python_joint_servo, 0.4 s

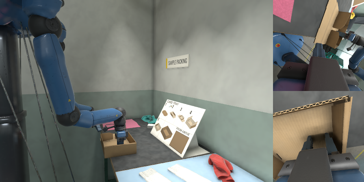R joints -29 6 82 0 -87 35, 421 -28 15, 0 0 -100, -10 -100 0, 40. L joints 51 5 67 46 -108 -36, 353 313 37, 22 -82 -53, 13 -52 85, 0. Torso joints 782. Base. Camera 155 -942 462, 38 92 -10, 93 -38 -1
right.servo_j([-0.505, 0.102, 1.425, -0.002, -1.526, 0.604])
right.gripper.move(0.040)
left.servo_j([0.894, 0.084, 1.177, 0.802, -1.890, -0.633])
left.gripper.move(0.000)
torso.move(0.782)
base.move(0.000, 0.000, 0.000)

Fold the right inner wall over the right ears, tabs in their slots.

right.servo_j([-0.509, 0.100, 1.405, -0.004, -1.512, 0.608])
left.servo_j([0.892, 0.087, 1.174, 0.803, -1.888, -0.631])
